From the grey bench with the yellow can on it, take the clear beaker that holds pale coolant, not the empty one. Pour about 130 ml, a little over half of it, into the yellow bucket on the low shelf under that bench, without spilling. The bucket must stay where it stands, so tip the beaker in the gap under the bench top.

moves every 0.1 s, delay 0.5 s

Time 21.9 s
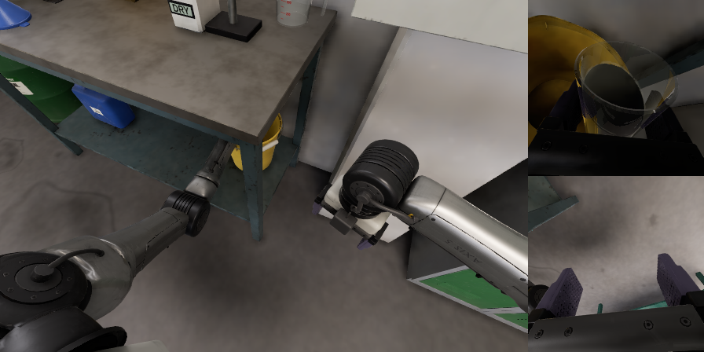C558 R539613292500600500574500433094e596572233 L490662426528546584591459493072e450642310

L502507499491500490500
L500505500493500492500
L499504500493500493500
L500502500494500494500
L501501500494500494500
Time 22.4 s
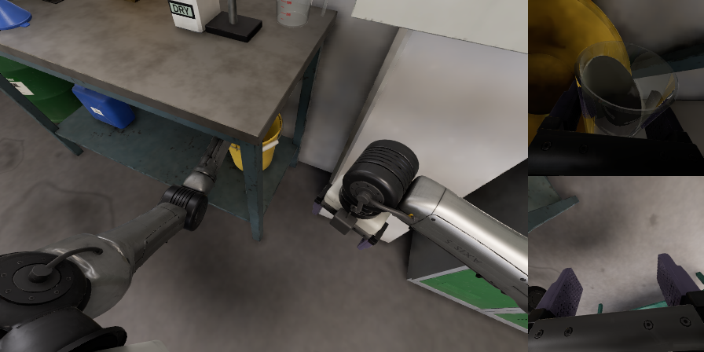C558 R539613292500600500574500433094e596572233 L491668426540556573579439503072e449640314

L501500500495500494500
L500499500495500495500
L499499500495500495500
L500499500495500495500
L500499500496500496500
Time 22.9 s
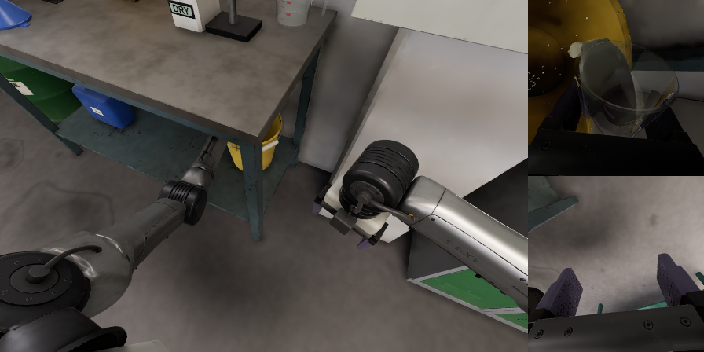C558 R539613292500600500574500433094e596572233 L491670425547558566571431511072e449638316

L500499501496500496500
L500500500496500496500
L500499500497500497500
L500499500497500497500
L500500500497500497500
